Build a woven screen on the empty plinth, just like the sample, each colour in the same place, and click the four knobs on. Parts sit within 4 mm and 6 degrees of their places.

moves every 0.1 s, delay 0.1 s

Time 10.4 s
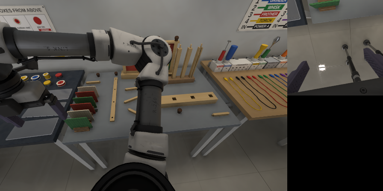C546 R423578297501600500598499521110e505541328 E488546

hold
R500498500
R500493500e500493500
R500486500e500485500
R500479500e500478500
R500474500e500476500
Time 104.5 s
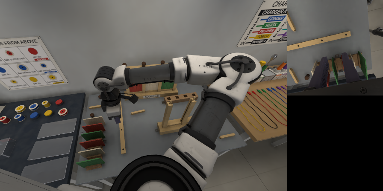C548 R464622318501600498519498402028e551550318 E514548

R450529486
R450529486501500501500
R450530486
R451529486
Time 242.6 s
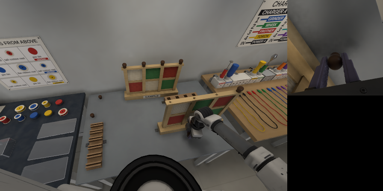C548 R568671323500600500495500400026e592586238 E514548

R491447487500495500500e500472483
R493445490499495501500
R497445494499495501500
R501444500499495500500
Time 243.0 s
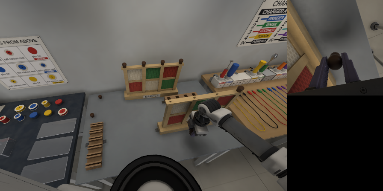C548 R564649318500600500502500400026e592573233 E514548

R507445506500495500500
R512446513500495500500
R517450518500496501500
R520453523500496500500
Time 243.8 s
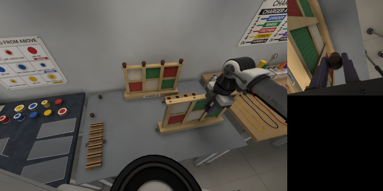C548 R577611332500600500514500401026e591556244 E514548

R529466532500497499500
R528466530500497499500
R524474527500498499500
R520485523500498500500
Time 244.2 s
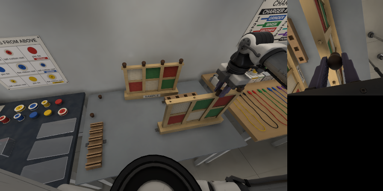C548 R589597345500600500518500402026e589552256 E514548

R514500516
R508510509
R503513503
R501508501
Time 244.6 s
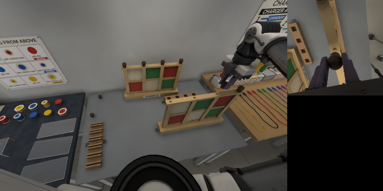C548 R593597350500600500519500402026e589553261 E514548

hold
hold
hold
R498506499
R497512499
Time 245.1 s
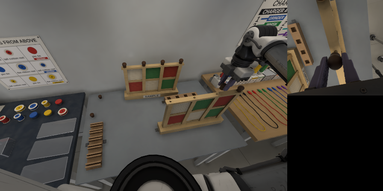C548 R594598350500600500519500402026e589554261 E514548

R497516499
R497515499
R498513499
R499511499
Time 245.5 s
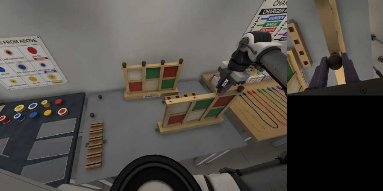C548 R592604350500600500519500402026e590556260 E514548

R501511500
R501512500
R500511500
R500512500
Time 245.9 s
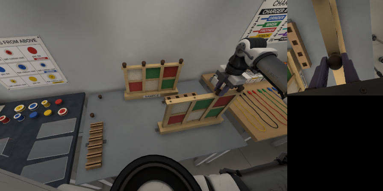C548 R592607350500600500519500402026e590558260 E514548

R500512500500500500500
hold
hold
hold
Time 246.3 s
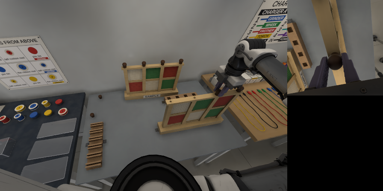C548 R592608350500600501519501402026e590558260 E514548

R501508500
R501504500
R500500500
R500498500
R500497500
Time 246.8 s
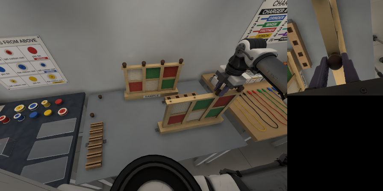C548 R592607350500600500519500402026e590558259 E514548

hold
hold
hold
hold
R500499500500500500524
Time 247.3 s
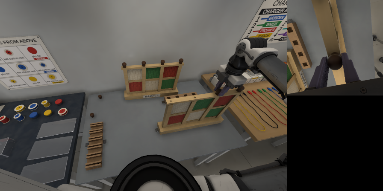C548 R592607350500600500519500402026e590558259 E514548

hold
hold
hold
hold
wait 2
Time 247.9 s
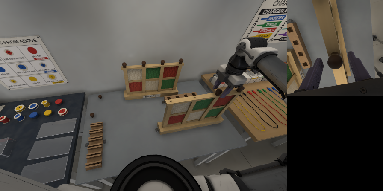C548 R592607350500600500519500402050e590558259 E514548

hold
R500494500
R500484500
R497475500
R492470500
